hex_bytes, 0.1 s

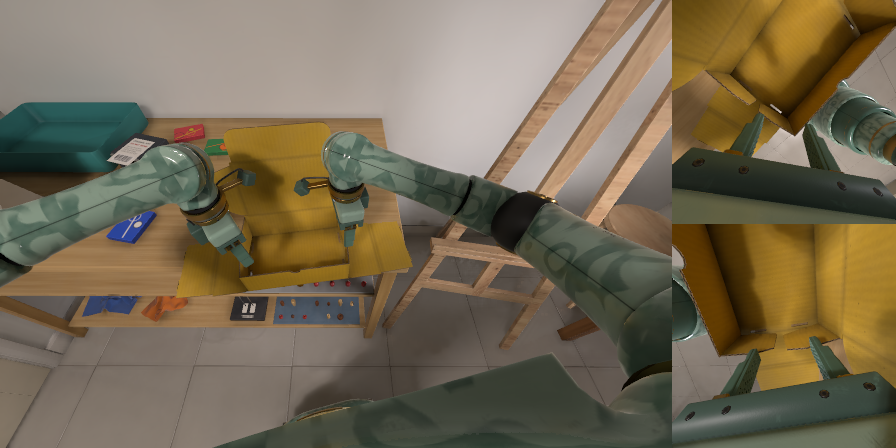R 19 498 369, 0 100 2, -22 -2 98, 69. L -194 466 290, 14 99 -1, 58 -9 -81, 55. Base. Head -13 53. Camera 586, 0 79 61, 100 0 0

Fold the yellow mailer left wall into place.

8008008008008008005CE7807AD7DB7DE84772C8C7800800800800800
